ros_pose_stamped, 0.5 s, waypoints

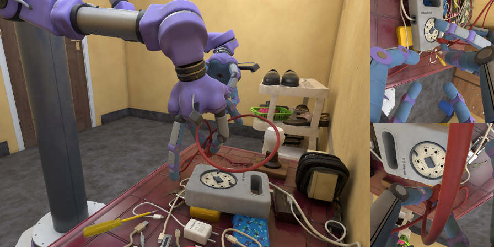R 685 -114 682, 14 32 -94, -90 44 2, 6, tips 0 -13 178, 115 0 177, 0 13 178, -116 0 177. L 652 42 756, 12 -75 -65, 75 -36 55, 65, tips 0 42 179, 43 0 179, 0 -42 179, -43 0 178. Camera 831 -609 893, -37 88 -29, 92 39 1
right_pose: {position: {x: 0.6846, y: -0.1135, z: 0.6816}, orientation: {x: -0.519, y: 0.837, z: 0.101, w: 0.145}}
right_gripper: {position: 0.0061}
right_thumb: {thumb_x: 0.0000, thumb_y: -0.0132, thumb_z: 0.1776}
right_index: {index_x: 0.1151, index_y: 0.0000, index_z: 0.1774}
right_middle: {middle_x: -0.0003, middle_y: 0.0126, middle_z: 0.1782}
right_ring: {ring_x: -0.1155, ring_y: 0.0000, ring_z: 0.1774}
left_pose: {position: {x: 0.6520, y: 0.0419, z: 0.7561}, orientation: {x: 0.815, y: 0.403, z: -0.122, w: 0.398}}
left_gripper: {position: 0.0653}
left_thumb: {thumb_x: 0.0000, thumb_y: 0.0424, thumb_z: 0.1790}
left_index: {index_x: 0.0427, index_y: 0.0001, index_z: 0.1789}
left_middle: {middle_x: -0.0002, middle_y: -0.0425, middle_z: 0.1790}
left_ring: {ring_x: -0.0428, ring_y: -0.0001, ring_z: 0.1785}

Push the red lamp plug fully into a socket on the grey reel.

right_pose: {position: {x: 0.6896, y: -0.1201, z: 0.6636}, orientation: {x: -0.576, y: 0.802, z: 0.062, w: 0.145}}
right_gripper: {position: 0.0000}
right_thumb: {thumb_x: 0.0000, thumb_y: 0.0174, thumb_z: 0.1542}
right_index: {index_x: 0.1157, index_y: 0.0000, index_z: 0.1771}
right_middle: {middle_x: 0.0000, middle_y: -0.0316, middle_z: 0.1391}
right_ring: {ring_x: -0.1154, ring_y: 0.0000, ring_z: 0.1774}
left_pose: {position: {x: 0.6514, y: 0.0418, z: 0.7556}, orientation: {x: 0.815, y: 0.404, z: -0.124, w: 0.397}}
left_gripper: {position: 0.0650}
left_thumb: {thumb_x: 0.0000, thumb_y: 0.0425, thumb_z: 0.1790}
left_index: {index_x: 0.0429, index_y: 0.0001, index_z: 0.1788}
left_middle: {middle_x: -0.0002, middle_y: -0.0426, middle_z: 0.1789}
left_ring: {ring_x: -0.0429, ring_y: -0.0001, ring_z: 0.1784}
